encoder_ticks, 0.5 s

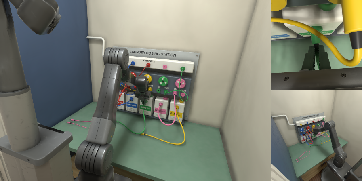R joints -6 41 74 -5 39 9, 714 -7 158, 44 0 -90, -1 -100 0, 8. Torso joints 416. Base. Camera -345 -300 663, 89 31 -35, 34 -94 4
1979,2520,2886,1996,2494,2156,8,416,0,0,2048

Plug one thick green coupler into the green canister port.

1980,2536,2861,1995,2488,2152,0,416,0,0,2048
